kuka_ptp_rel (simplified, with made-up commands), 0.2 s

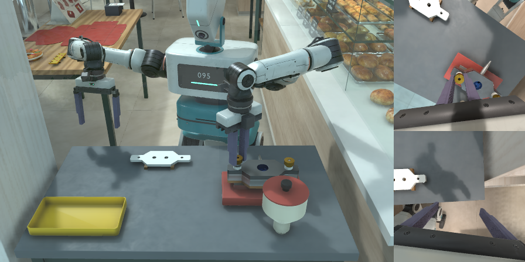R joints 146 80 -121 127 -73 98 -138, 343 -340 94, 14 1 -99, 8 -100 0, 128. L joints 131 35 -119 89 -57 89 101, 477 201 130, 0 0 -100, -82 57 0, 27. Torso joints 193. Base. Camera 1384 386 788, -81 -27 -52, -31 95 -3

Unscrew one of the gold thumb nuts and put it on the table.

L: PTP_REL {A1 1.27, A2 -1.08, A3 1.42, A4 -2.20, A5 1.33, A6 2.76, A7 -1.12}
L: GRIP(16.0)
